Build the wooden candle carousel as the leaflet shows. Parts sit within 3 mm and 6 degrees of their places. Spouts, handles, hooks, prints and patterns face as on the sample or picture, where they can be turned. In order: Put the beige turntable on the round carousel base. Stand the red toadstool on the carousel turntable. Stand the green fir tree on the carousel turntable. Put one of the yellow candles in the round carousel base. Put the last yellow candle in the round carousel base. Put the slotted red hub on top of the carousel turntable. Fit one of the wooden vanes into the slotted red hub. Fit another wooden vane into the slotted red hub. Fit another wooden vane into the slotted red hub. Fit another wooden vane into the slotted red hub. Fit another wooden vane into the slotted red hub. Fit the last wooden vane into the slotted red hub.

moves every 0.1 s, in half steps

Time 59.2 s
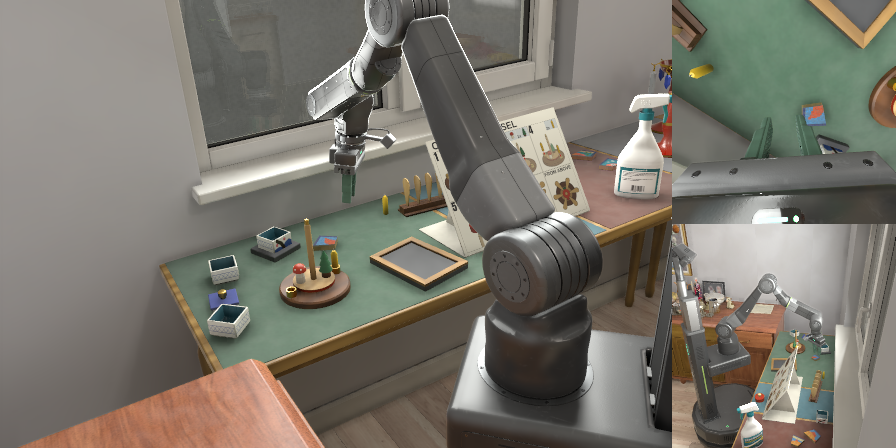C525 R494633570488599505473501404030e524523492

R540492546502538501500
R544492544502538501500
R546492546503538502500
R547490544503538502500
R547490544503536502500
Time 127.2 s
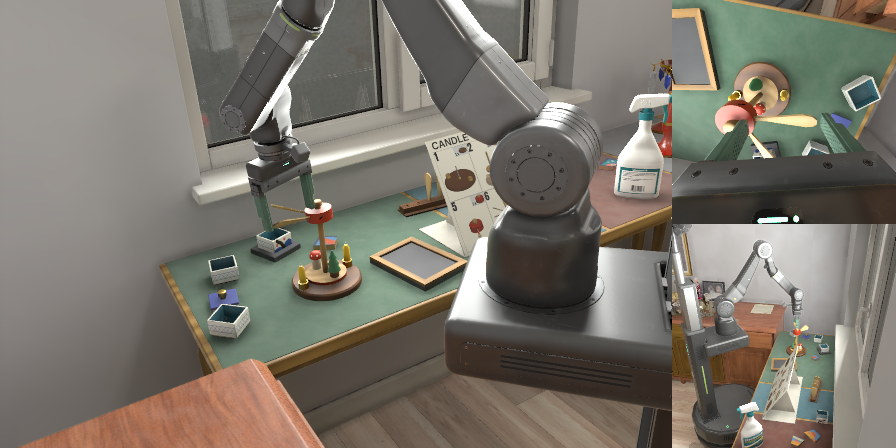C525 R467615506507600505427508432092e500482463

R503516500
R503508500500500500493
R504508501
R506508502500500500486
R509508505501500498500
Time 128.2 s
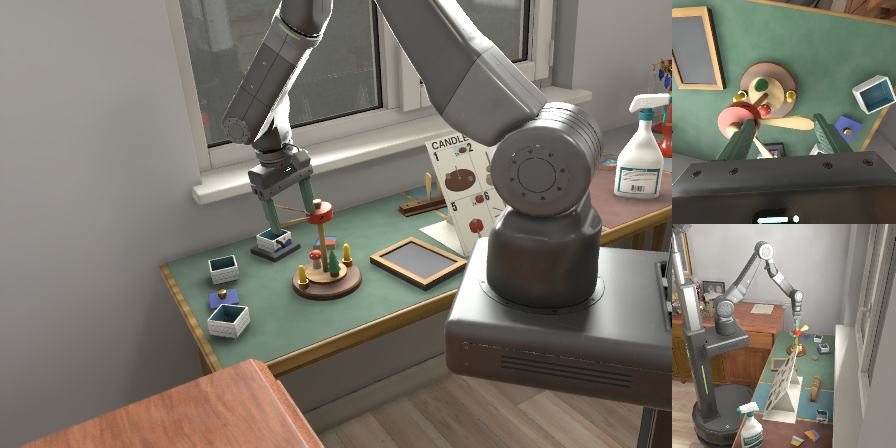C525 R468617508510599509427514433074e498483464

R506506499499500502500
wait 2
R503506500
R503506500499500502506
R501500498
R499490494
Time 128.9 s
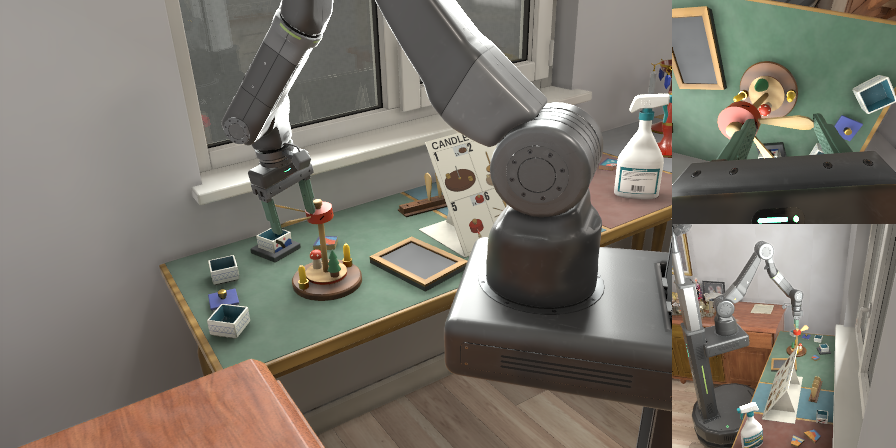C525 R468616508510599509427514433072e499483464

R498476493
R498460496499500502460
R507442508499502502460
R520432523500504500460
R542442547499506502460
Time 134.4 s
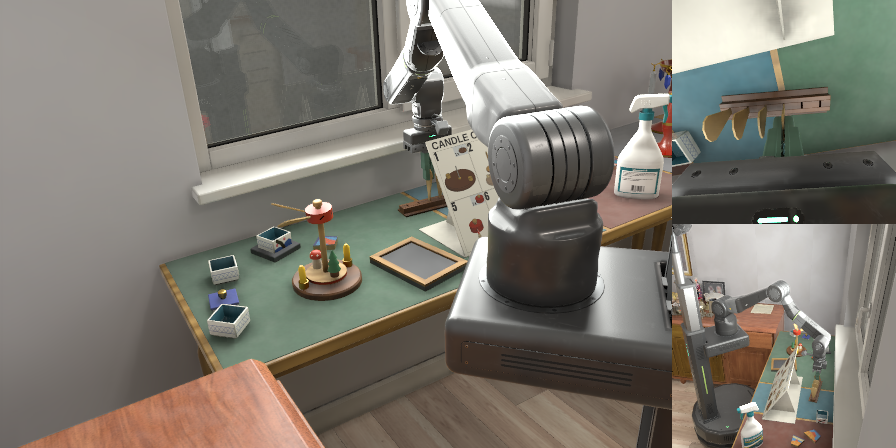C525 R544636600500600500407500463002e542522527

R495438484499492494500
R490444467499482489500
R485456451496474482500
R480468441499470479500
R478476440502468478500
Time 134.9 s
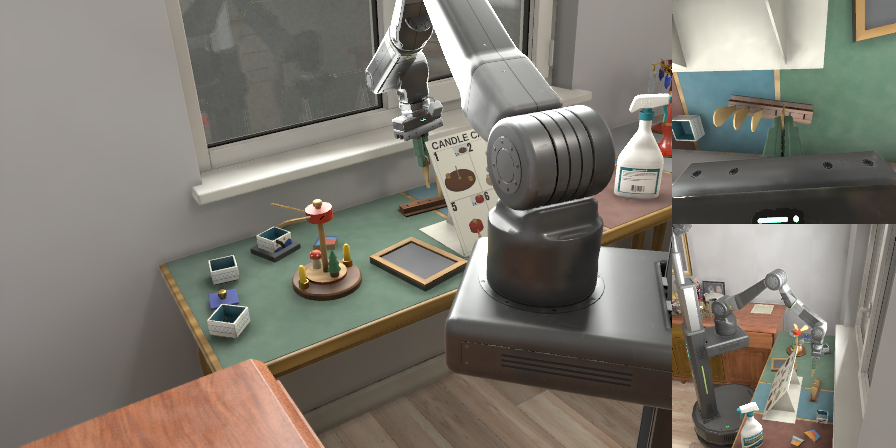C525 R540624589514599501418512445002e536509518

R477484439503468480500
R477492439506470479500
R478494437509470479500
R476494436508470481500
R475494438508470481500
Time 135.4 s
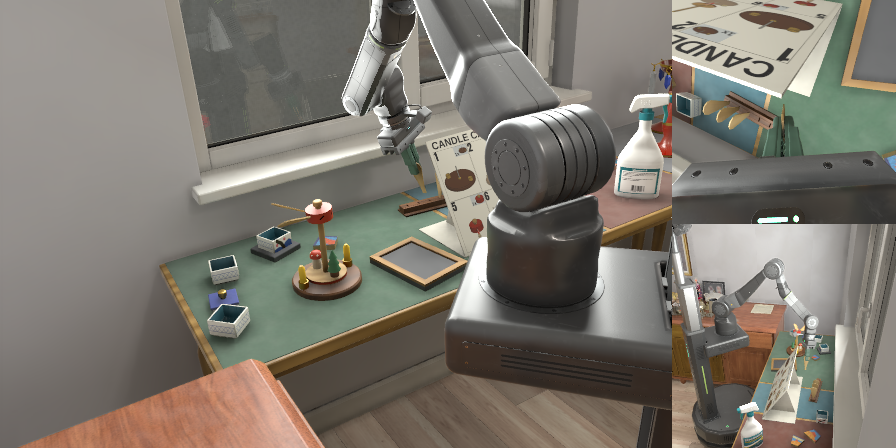C525 R534622574530595512438529427002e527498507

R475494440508470481500
R475494438508470481500
R475494438508470481500
R474494439508470481500
R474494439508468481500
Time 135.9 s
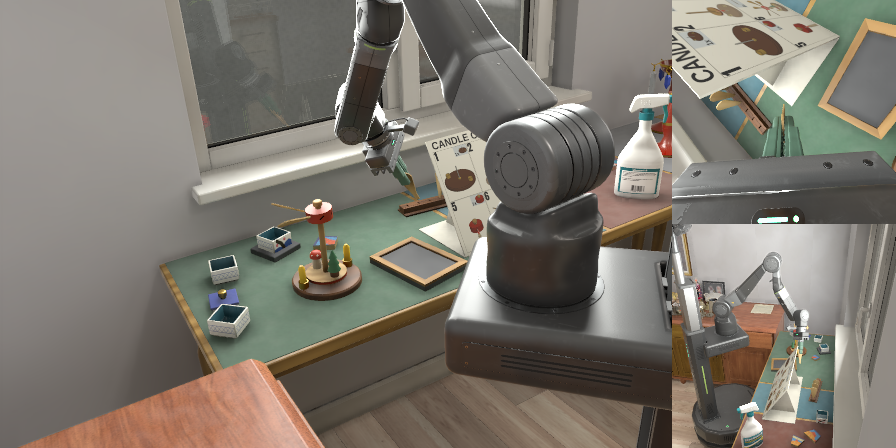C525 R526621556542585531472545415002e518492497

R474492439509468479500
R474492439510470480500
R472492438511470483500
R472492438512468484500
R469492438514468485500
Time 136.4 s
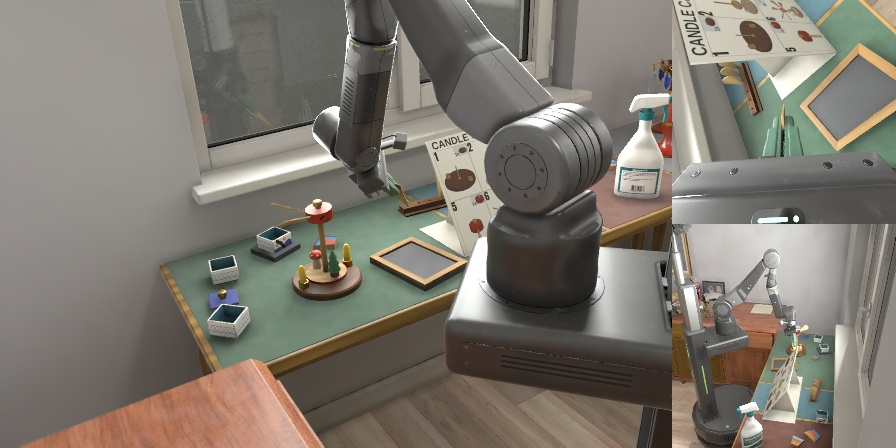C525 R518619540544573553506556417002e509490488

R468494440515470487500
R468494440517470491500
R468492440519468492500
R468492440519468492500
R467492439521470493500
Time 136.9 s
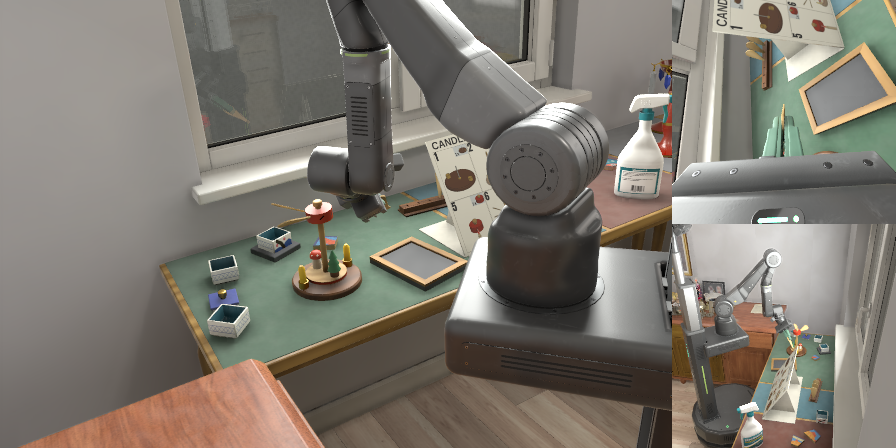C525 R510617525533559573532566432002e498492480

R467492439519470495500
R465492440521468496500
R467492441521468496500
R467492439522470494500
R467492439522470494500
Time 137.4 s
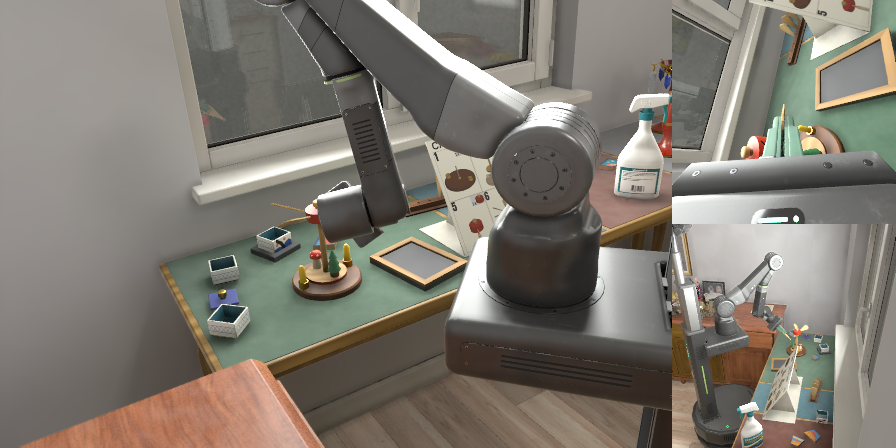C525 R499615507509540591553576462002e482502469

R465492437522470494500
R465492437519470495500
R465492437519470495500
R469492443521472496500
R470494454518474496500
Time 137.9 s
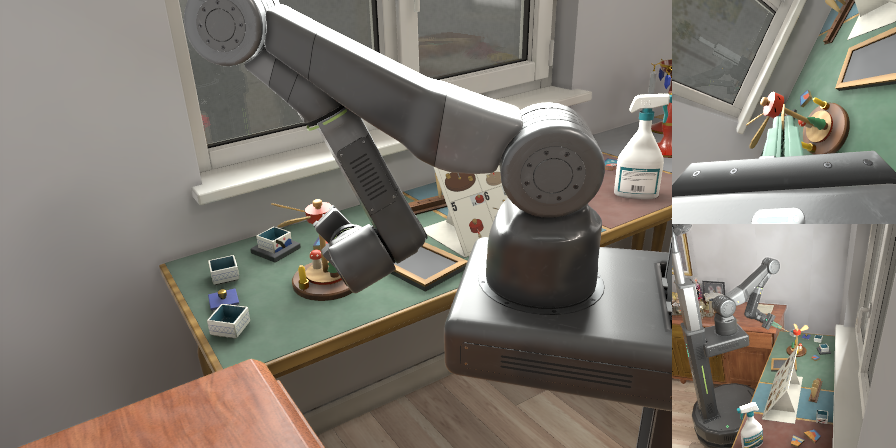C525 R489613490484522596563577493002e466516448

R477498484512482497500
R485502513507490498500
R492504519503496500500
R499502512
R500500503
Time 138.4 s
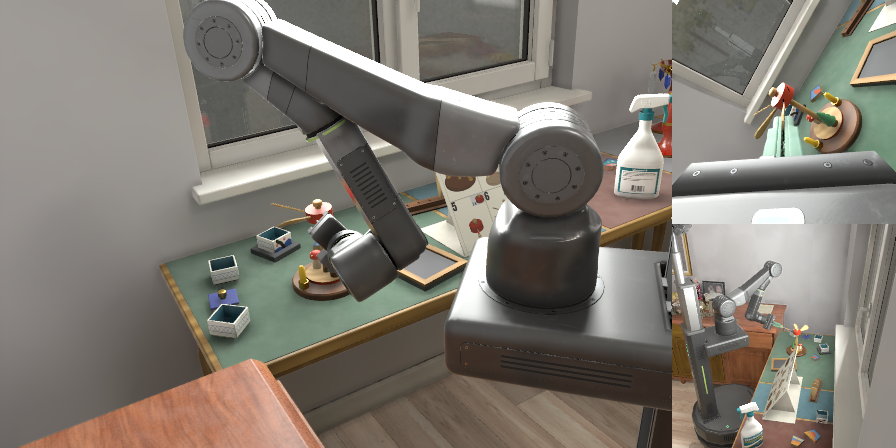C525 R486614492477518596565576501002e464522451

hold
hold
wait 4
R504500501
hold
hold
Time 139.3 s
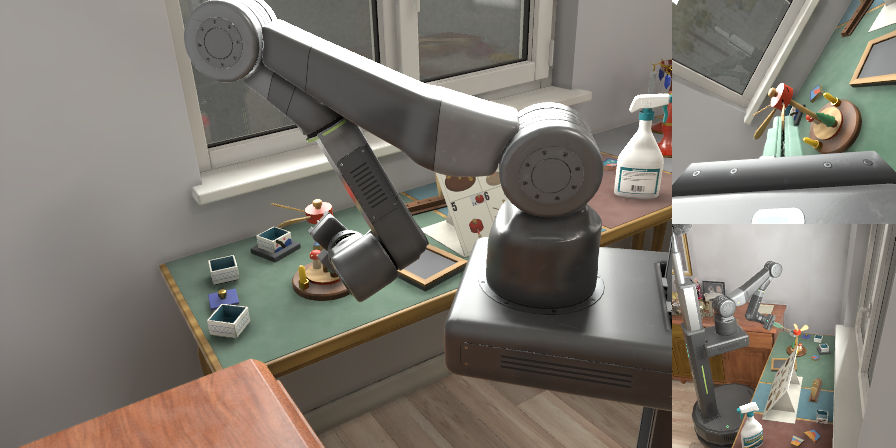C525 R486614492477518596565576501002e464522452

R502498501
hold
hold
R498500509
R495500519
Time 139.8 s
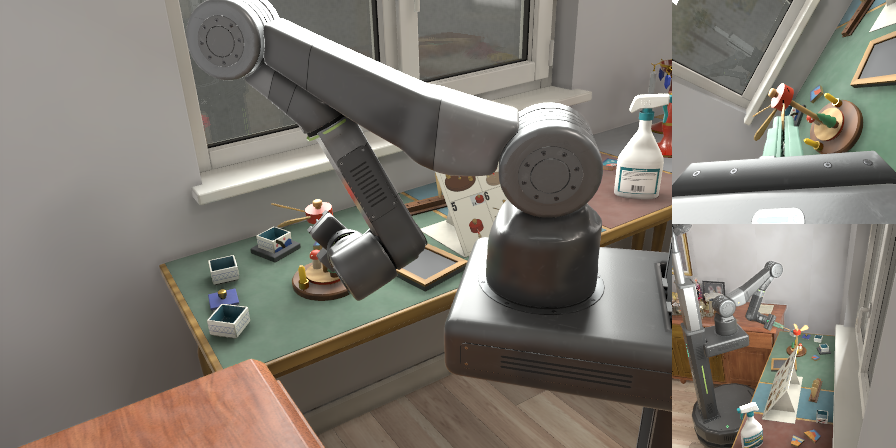C525 R485614493478518596565576501002e464522454

R496502522
R497502518
R499502512
R499500507
R501500506
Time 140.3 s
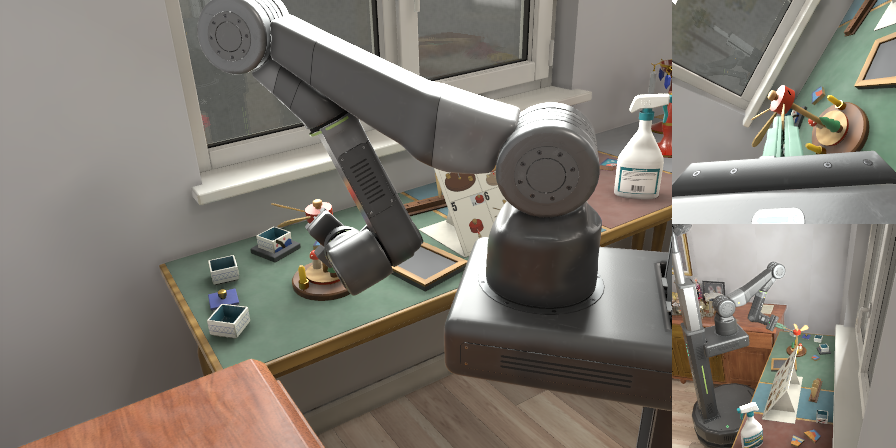C525 R484615497477518596565576501002e467521461

R501500506
R501500506
R501500506
hold
hold
hold
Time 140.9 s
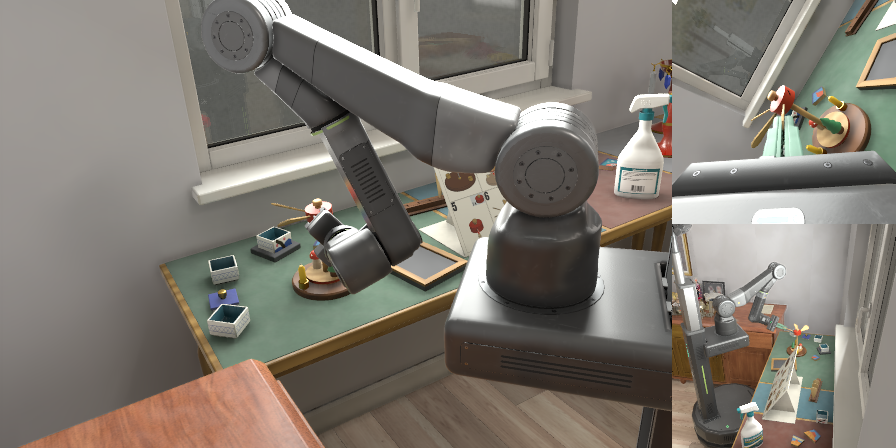C525 R484615499477518596565576501002e467522463

R498498499499504502500
R496498499499510502500
R490498497499518502500
R485498496500524500500
R480498497500530500500
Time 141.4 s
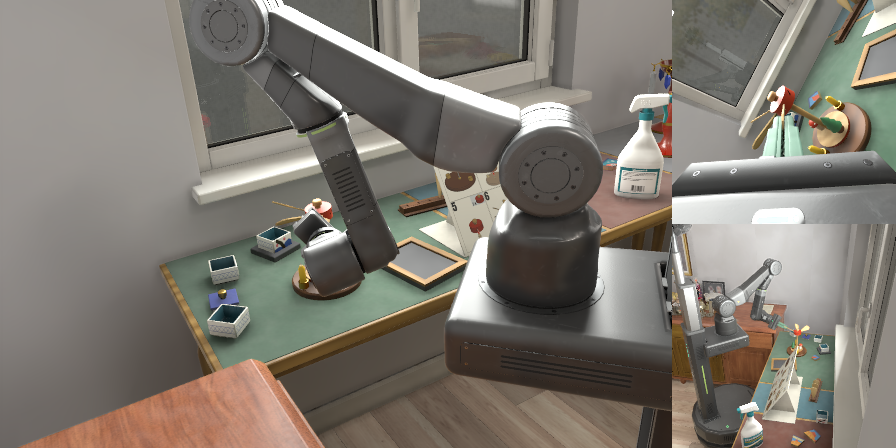C525 R482615498489518598564577493002e466517453

R478498498500534500500
R478498498502536501500
R477500500502536501500
R478500503500534500500
R479498504500534500500
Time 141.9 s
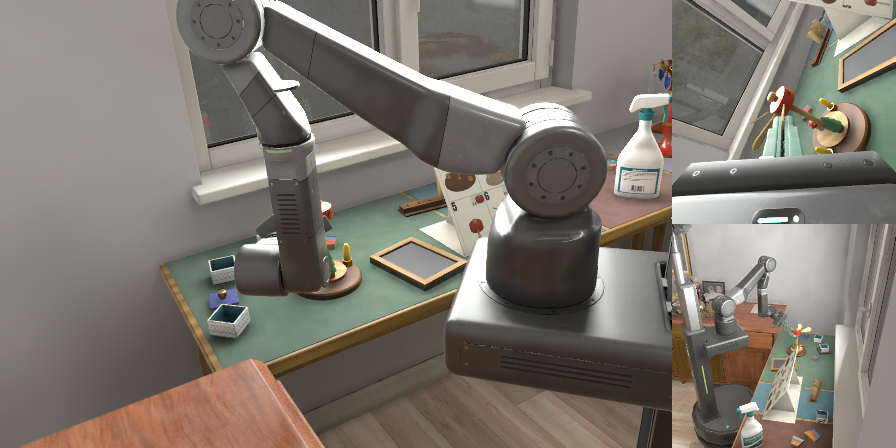C525 R475615499522518596558577473002e466514440

R479498507500534500500
R478498508500534500500
R480498510502534501500
R480500512502534501500
R480500512500534500500
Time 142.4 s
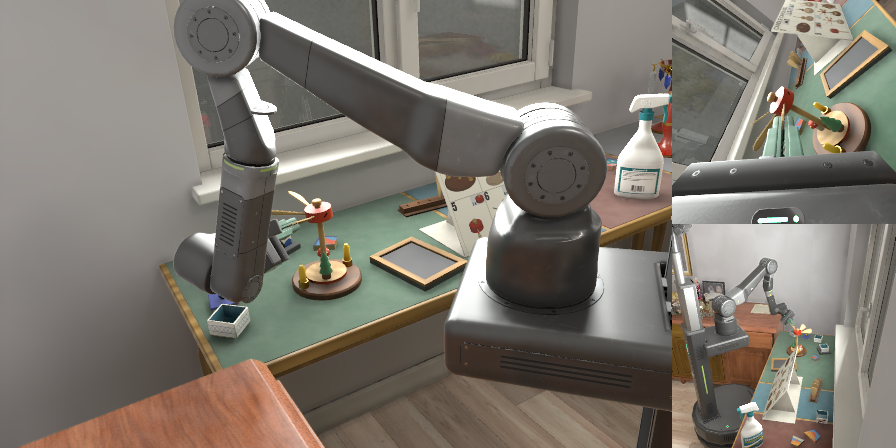C525 R468615501555518582544577454002e464518441

R482500514500534500500
R486498515500532500500
R489498514500526500500
R493498509502518501500
R495498506502512501500
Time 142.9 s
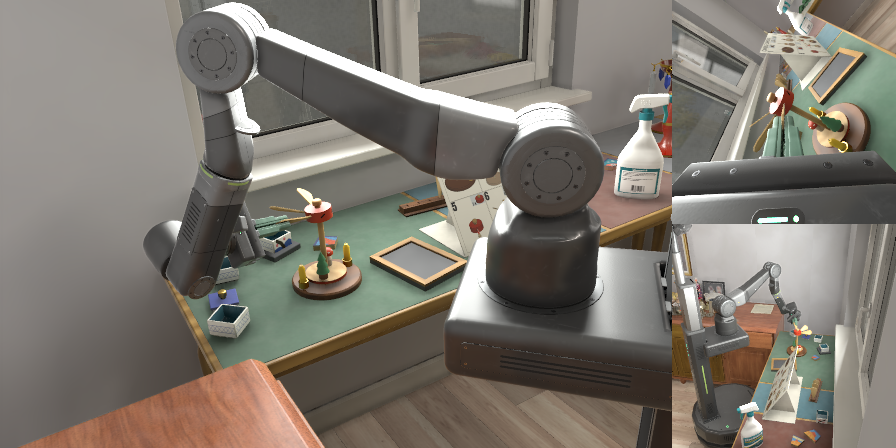C525 R464615504573518566531577445002e462524448

R498500503500508500500
R500500503500504500511
R502498501
hold
hold
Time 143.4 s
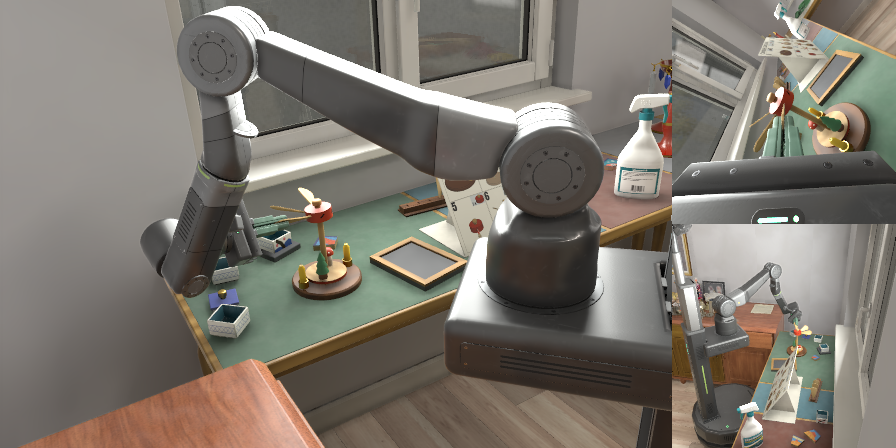C525 R464615505575518564529577444002e462525449

hold
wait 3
R503500500500500500487
hold
hold
R500498500
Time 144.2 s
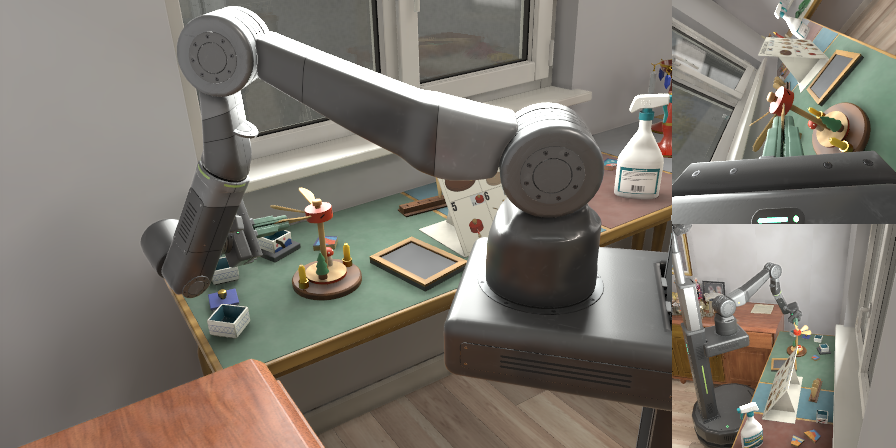C525 R464615505575518564530577444002e462526449

hold
hold
R503498500
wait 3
R503498500500496500500
R505498496500492500500
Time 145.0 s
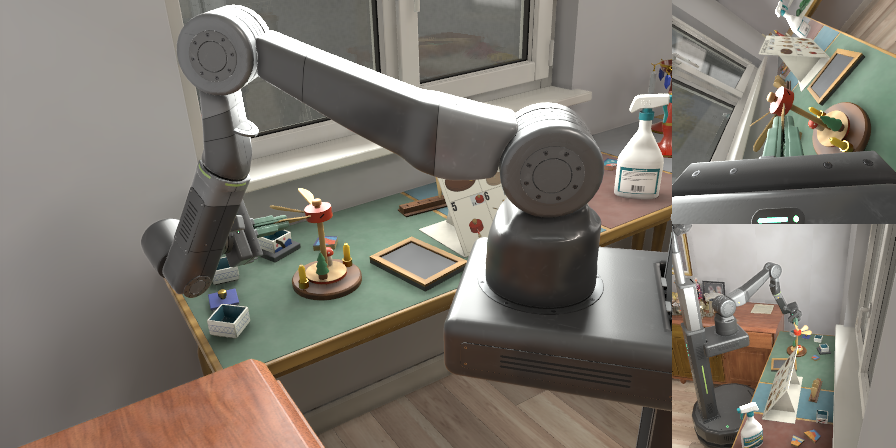C525 R464615505574518565531577444002e462525449

R506500495500490500500
R506500495501488498500
R505500496501488498500
hold
hold
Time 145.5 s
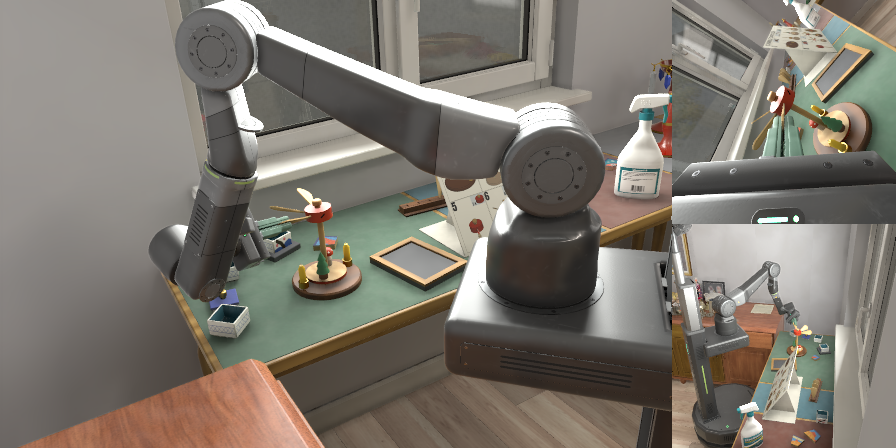C525 R465615504568517571536577447002e462523446

hold
hold
R504500501500498500511
hold
hold
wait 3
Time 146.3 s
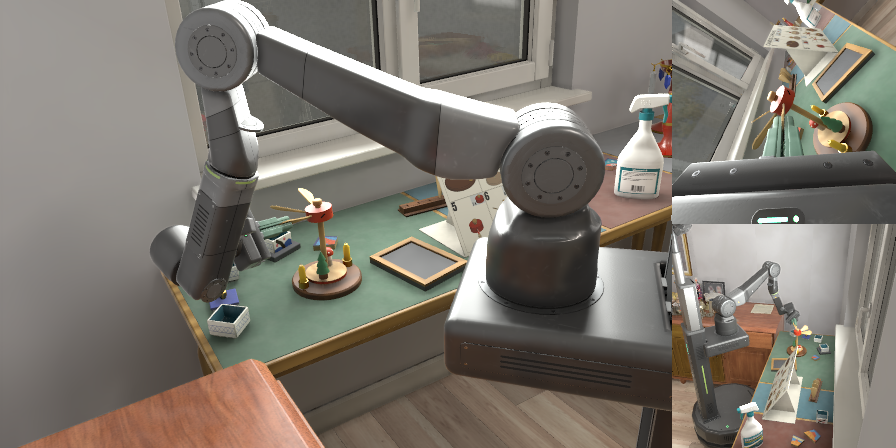C525 R465615504568517572536577448002e462523446

hold
hold
hold
hold
hold
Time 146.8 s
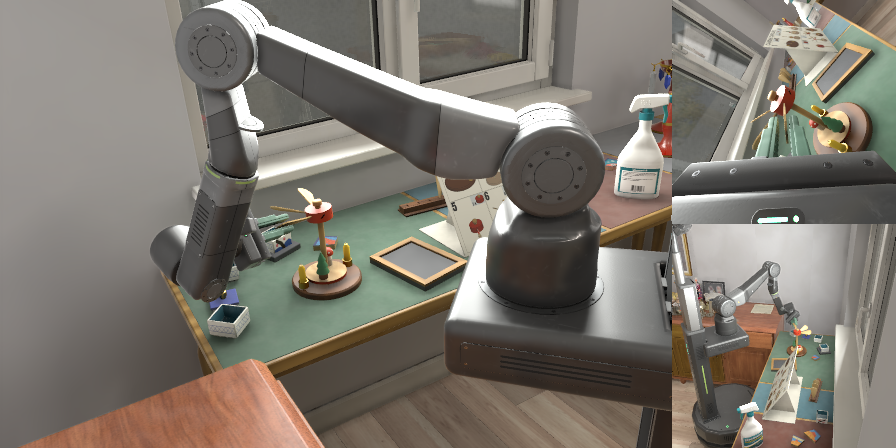C525 R466615504568517572536577447013e462523446

R499490489
R495484474499502502540
R491478463496504505540
R491476463493506509540
R499484479488508519540
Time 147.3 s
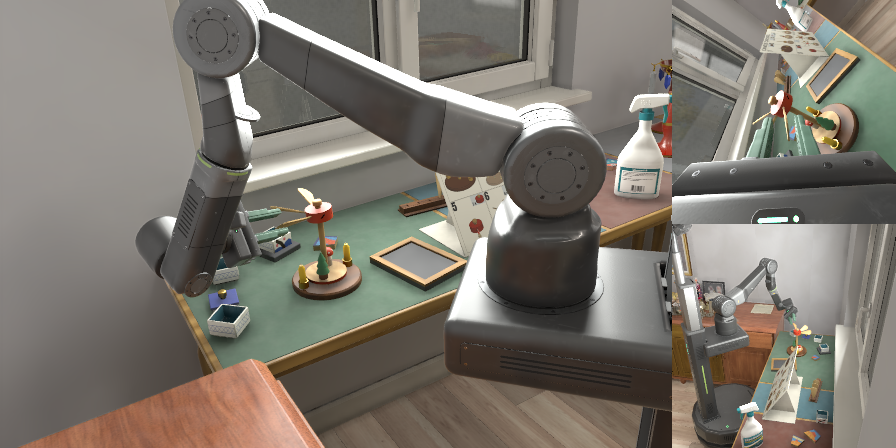C525 R464611497569522569532577444027e464518441

R507492498483512525540
R511496509482514527540
R510498510481516528526
R507498508481516528500
R508496506481514528500
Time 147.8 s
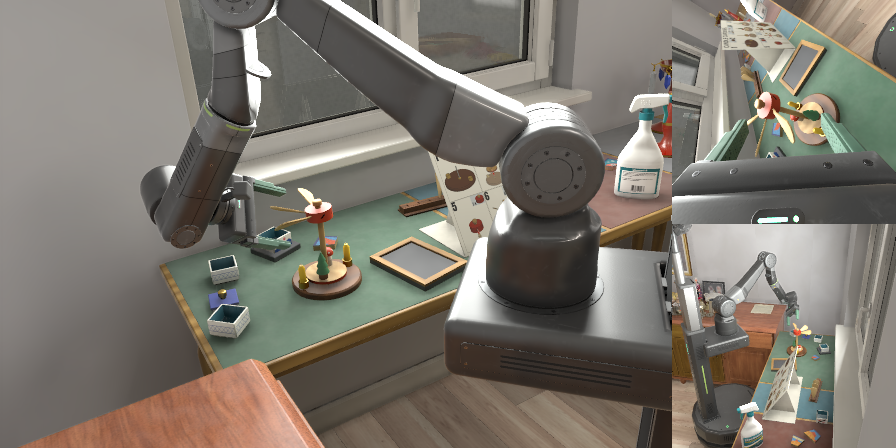C525 R465610498567552552502569428093e472505445

R508496506482514527500
R508496506484514528500
R505496506485514529500
R505496506484514531500
R505496506485514532500
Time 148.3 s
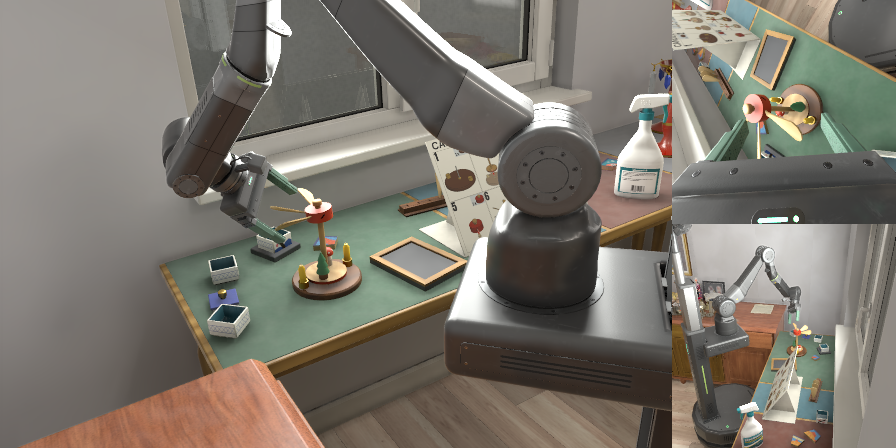C525 R467609500555576534475554420093e482494451

R504494508487514530500
R504494508490514530500
R502494507490514530500
R502492507490516533500
R501492508490516533500
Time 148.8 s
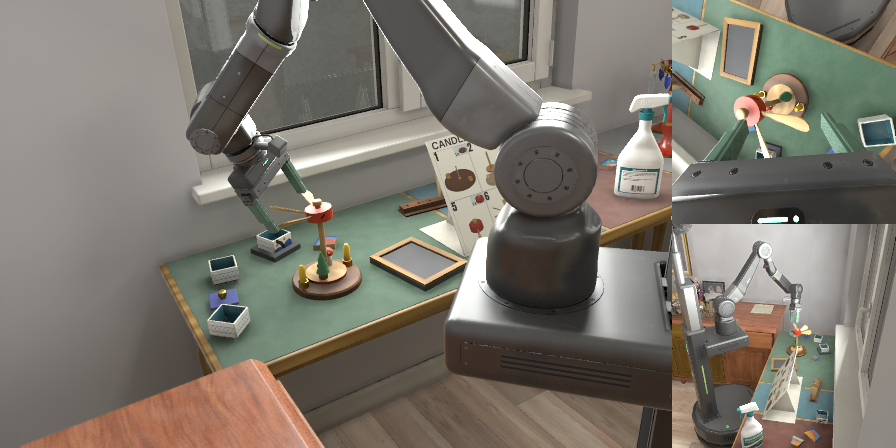C525 R467608502536591521452537420093e493484455

R504492508491514531500
R502492507491514531500
R502492507492512529500
R502496507493510525500
R502510504495508516500
